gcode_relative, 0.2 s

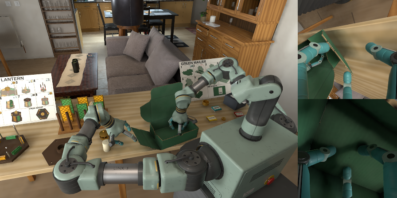R 439 -35 816, 1 0 -100, 2 100 0, 48, tips 0 -32 145, 27 15 145, -29 16 145. L 430 285 907, -1 -55 -83, 2 83 -55, 76, tips 0 47 147, 40 -23 147, -40 -23 147. Base. Camera -227 502 1605, 74 -37 -56, -44 -90 1

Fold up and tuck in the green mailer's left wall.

T1 G91 G1 X0.0 Y0.0 Z0.0 A0.0 B0.0 C0.0 S56.4
T2 G91 G1 X0.8 Y-1.0 Z-31.9 A2.1 B0.1 C-0.1 S80.0
T2 M100 (thumb) 0.0 1.4 0.1
